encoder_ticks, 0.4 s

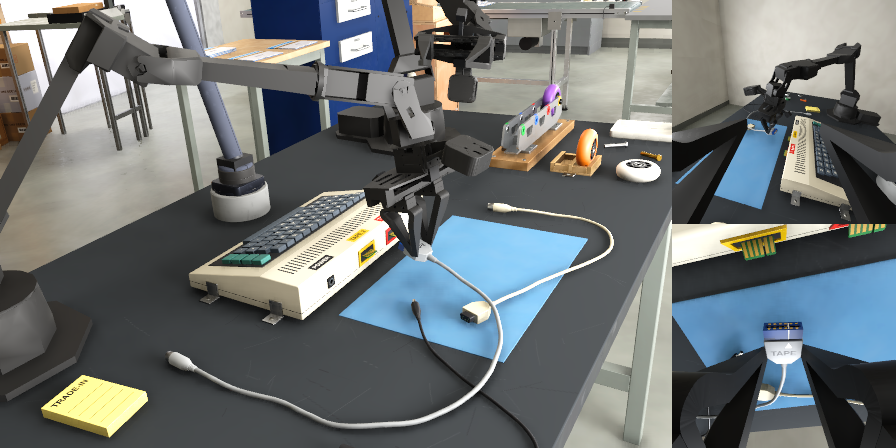R joints 53 38 65 -8 72 57, 408 -54 54, 16 -1 -99, 3 100 -1, 29. L joints 22 -21 144 106 55 57, 298 201 236, 26 -96 -13, -96 -27 5, 66. Camera 835 -722 442, -60 69 -41, 78 62 -8
2652,2481,2793,1952,2863,2698,29,2296,1811,3691,3253,2678,2695,66

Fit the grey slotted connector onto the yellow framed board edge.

2663,2444,2908,1954,2780,2658,19,2296,1811,3691,3253,2678,2695,66
